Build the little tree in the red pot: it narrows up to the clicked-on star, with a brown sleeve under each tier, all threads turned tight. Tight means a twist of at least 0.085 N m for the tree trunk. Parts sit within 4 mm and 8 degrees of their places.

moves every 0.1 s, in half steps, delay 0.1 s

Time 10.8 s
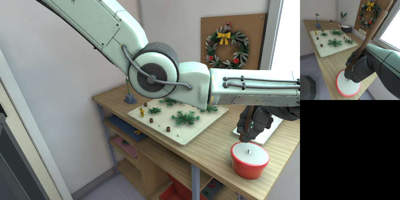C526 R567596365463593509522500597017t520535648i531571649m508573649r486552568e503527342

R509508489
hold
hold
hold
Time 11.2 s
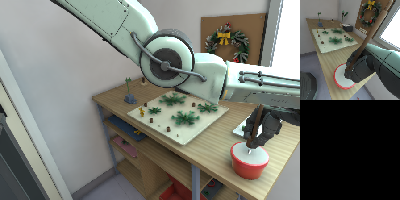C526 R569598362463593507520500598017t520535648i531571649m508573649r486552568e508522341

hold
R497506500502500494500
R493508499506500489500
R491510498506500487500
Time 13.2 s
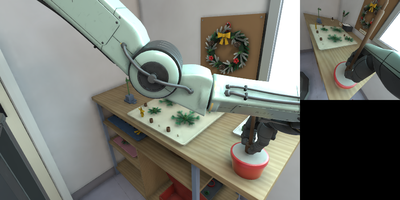C526 R568603362473596511519494598017t519535648i531571649m507572649r486552568e502527340

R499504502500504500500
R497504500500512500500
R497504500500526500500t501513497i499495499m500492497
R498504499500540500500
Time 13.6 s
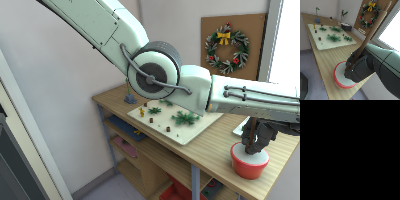C526 R568603362474596513526494596017t520535648i531571649m507572649r486552568e498530340

R497504497500554500500i499495498
R497506498500564500500t500512497m500493497
R496506499500570500500t500511497i499495498
R496504499501574498500
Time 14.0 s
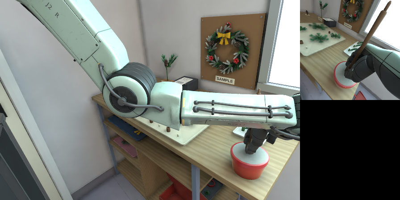C526 R568604362480596521558494582017t520535648i531571649m508572649r486552568e484538342

R496504499501574498500t500512497m500492497
R496504499500574500500t500514496i499494498
R497504500500570500500m500492496
R496504502498562499500
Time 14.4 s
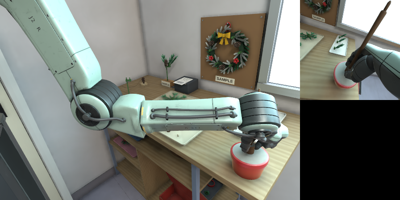C526 R568604362493596529592495539017t520535648i531571649m508572649r486552568e463547347

R496504502498556499500
R497504500500552500500t501515496i498494498m499491496
R497504500500548500500t501516496i498493498m499490496
R497504500498546499500
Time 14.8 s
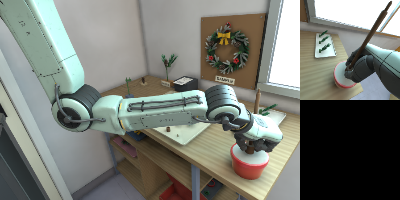C526 R568604362506596528600495497017t519536648i531571649m508573649r486552568e449549351

R497504500498544499500
R499504502500544500500
R499504502500544500500t501515496
R499504502500544500500
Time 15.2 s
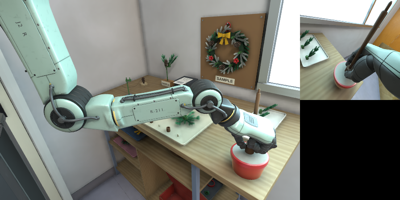C526 R568604362515596525593494464017t519536648i531571650m508573649r486552568e444550353

R499504502500546500500t501514496m500491496
R499504502500548500500i499494498
R499504502500550500500
R499504502499554502500
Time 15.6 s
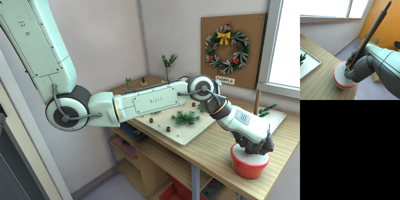C526 R568604362524596517573494431017t519536648i531571650m508573649r486552568e446550354

R499504502499558502500
R497504503499564502500
R497504503499570502500
R500504503499574502500
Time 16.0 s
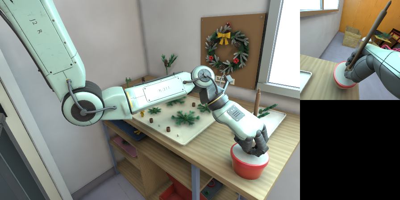C526 R568604362528596507541494409017t520536648i531571650m508573649r486552568e454549357

R500504503499576502500
R500504503500576503500
R500504503500574503500t501516496i498493497
R500504503500570503500
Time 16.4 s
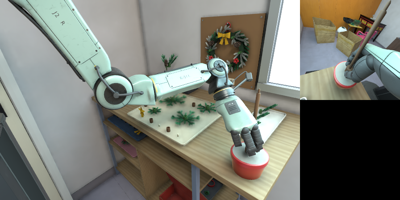C526 R568604362528596491487494401017t520535648i531571649m508572649r486552568e473543366

R500502503500566503500
R502502501500560503500t501517496i499492498m500490496
R502504501500554503500t500518495
R500502500502542501500
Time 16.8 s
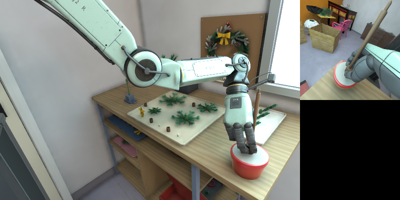C526 R568604362520596479441494419017t520536648i531571649m508572649r486552568e493532373

R500502500502526501500t500516495
R498502499499514502500t500515496i498493497m499491496
Rt501514497i498494498
Rt501513497m499492497
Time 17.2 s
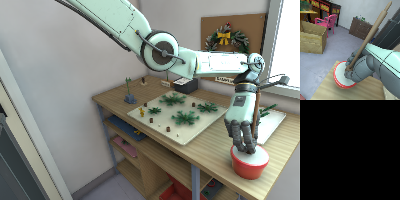C526 R568604362514596474425494435017t519535648i531570649m508572649r486552568e503523374

hold
hold
Rt500508498i499497499m500496498
R498502499503500500500t500501500i500499500m500499500
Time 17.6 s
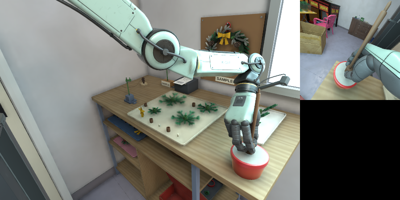C526 R568604362514596474425494435017t520535649i530571650m508572649r486552568e503523374

R498502499507498495500t500499500i500501500m500501500
R497502497508498491500i500501500
R498500499505498494500t500499500i500501500m500501500
Ri500501500m500502500
